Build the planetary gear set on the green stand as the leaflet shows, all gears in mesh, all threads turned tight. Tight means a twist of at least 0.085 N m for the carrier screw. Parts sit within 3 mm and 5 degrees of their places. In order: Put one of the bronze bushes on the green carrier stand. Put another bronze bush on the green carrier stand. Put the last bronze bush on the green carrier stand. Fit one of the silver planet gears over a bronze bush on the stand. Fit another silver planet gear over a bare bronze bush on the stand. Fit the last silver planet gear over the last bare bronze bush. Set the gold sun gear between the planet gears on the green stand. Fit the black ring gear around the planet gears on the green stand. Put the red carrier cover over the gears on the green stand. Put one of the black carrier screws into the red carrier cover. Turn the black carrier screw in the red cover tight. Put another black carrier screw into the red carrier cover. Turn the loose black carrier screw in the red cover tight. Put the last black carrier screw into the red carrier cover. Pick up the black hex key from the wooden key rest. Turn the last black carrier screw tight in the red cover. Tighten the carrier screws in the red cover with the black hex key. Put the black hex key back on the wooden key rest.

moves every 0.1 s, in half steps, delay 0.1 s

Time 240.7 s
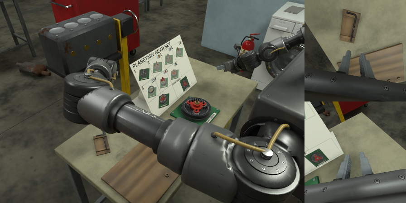C539 R593670529459561567585500552023e675589477 L455674409500600500595500532023e461583353

hold
hold
hold
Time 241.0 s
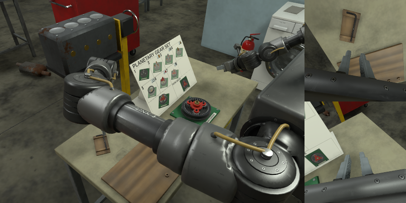C539 R593670529459561567585500552023e675589477 L455674409500600500595500532023e461583353

done
